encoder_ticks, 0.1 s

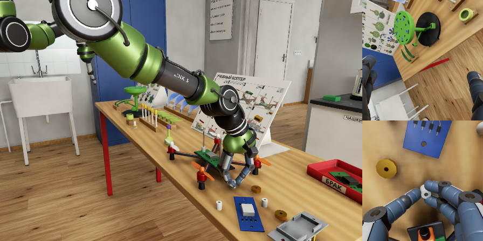R joints 8 13 51 -16 -28 -156, 541 -301 801, -5 2 -100, -93 36 6, 3, tips 0 -10 144, 12 11 146, -12 9 146. L joints 34 0 109 0 -103 0, 482 494 1065, 59 41 -70, -58 -39 -72, 126, tips 0 75 145, 12 -74 147, -12 -74 147. Torso joints 830. Base. Camera 52 -688 1148, 59 76 -27, 79 -62 -1
2144,2194,2626,1871,1724,273,3,0,-10,144,12,11,146,-12,9,146,2438,2046,3290,2046,875,2050,126,0,75,145,12,-74,147,-12,-74,147,830,0,0,2048

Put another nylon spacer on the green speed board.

2144,2183,2657,1880,1705,262,0,0,-9,144,12,9,145,-12,8,146,2438,2046,3290,2046,876,2050,126,0,75,145,12,-74,147,-12,-74,147,830,0,0,2048
